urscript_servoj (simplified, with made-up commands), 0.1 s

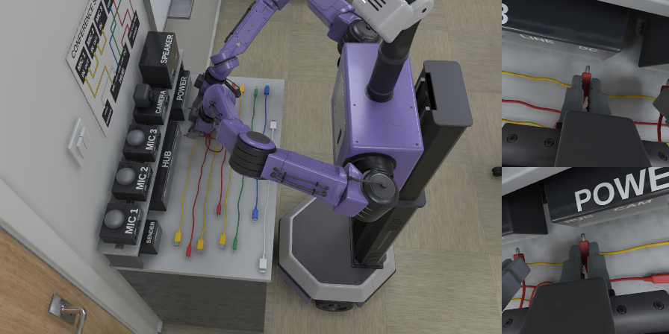R joints 107 56 53 111 55 45 -119, 564 -208 57, 49 21 -85, -3 -97 -26, 11. L joints 105 -7 56 77 64 65 -107, 564 -95 59, 49 -2 -87, -2 -100 1, 11. Torso joints 721. Base. Camera 308 730 1271, 4 -50 -86, -100 -6 -1
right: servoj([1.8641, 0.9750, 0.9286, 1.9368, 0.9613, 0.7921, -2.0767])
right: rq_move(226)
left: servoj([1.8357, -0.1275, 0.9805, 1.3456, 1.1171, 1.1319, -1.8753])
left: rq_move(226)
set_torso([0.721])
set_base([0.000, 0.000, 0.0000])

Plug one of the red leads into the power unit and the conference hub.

right: servoj([1.8644, 0.9702, 0.9299, 1.9315, 0.9660, 0.7924, -2.0793])
right: rq_move(255)
left: servoj([1.8330, -0.1291, 0.9800, 1.3383, 1.1172, 1.1303, -1.8778])
left: rq_move(255)
set_base([0.000, 0.000, 0.0001])
